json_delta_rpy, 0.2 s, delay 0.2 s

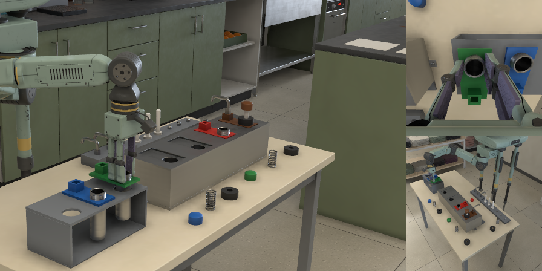R 755 -136 150, 0 0 -100, 0 -100 0, 35. Base. Camera 1713 -1282 753, -51 80 -32, 83 56 5

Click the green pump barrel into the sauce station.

{"arm": {"position": {"x": 0.5, "y": 1.4, "z": 32.5}, "grip": 0.00}}
